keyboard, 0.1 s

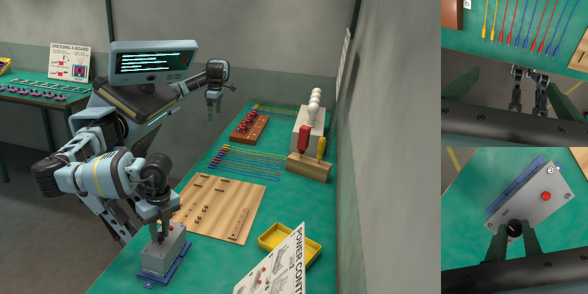R -146 618 704, 0 100 0, 75 0 66, 24. L -8 521 1451, 1 100 0, -30 0 -95, 110. Base. Camera 732, 2 43 90, 100 -4 0

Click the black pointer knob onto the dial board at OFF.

R> f1 q1 x9
